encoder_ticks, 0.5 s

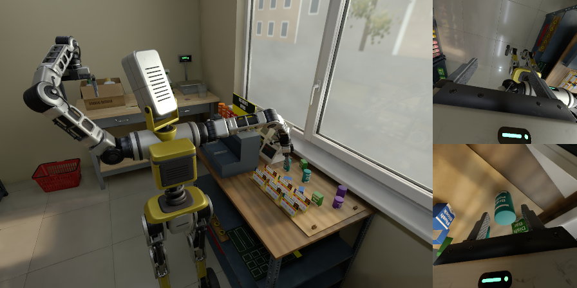R joints 55 109 -106 65 -69 49 -101, 63 -759 78, -13 -18 -97, 79 -61 1, 68. L joints 8 146 26 86 -29 115 -159, 271 298 584, 0 0 -100, 0 -100 0, 110. Torso joints 468. Base. Camera -873 173 874, 80 -37 -48, -42 -91 0
2669,3293,845,2791,1268,2608,899,68,2141,3712,2345,3025,1723,3360,240,110,468,0,0,2048

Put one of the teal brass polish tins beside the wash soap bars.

2667,3298,849,2796,1266,2610,901,30,2141,3712,2345,3025,1723,3360,240,110,468,0,0,2048
